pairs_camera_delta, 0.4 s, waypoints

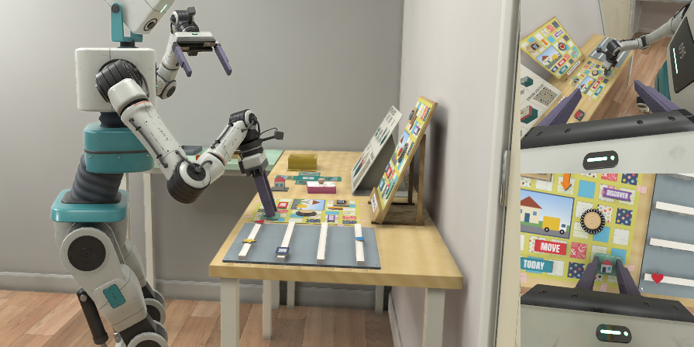R 30 103 1752, 30 94 13, -13 18 -98, 40. L -162 -324 1983, 39 76 -52, -87 11 -49, 128. Base. Camera 1236, 0 -98 -18

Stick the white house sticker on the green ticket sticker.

R: position x=+0 y=-12 z=-2 rotation rx=-0.1 ry=+0.7 rz=-0.2 grip=-1 | L: position x=+0 y=+0 z=-1 rotation rx=+0.3 ry=+0.3 rz=+0.1 | base forward=+0 left=+0 turn_left=+0.0
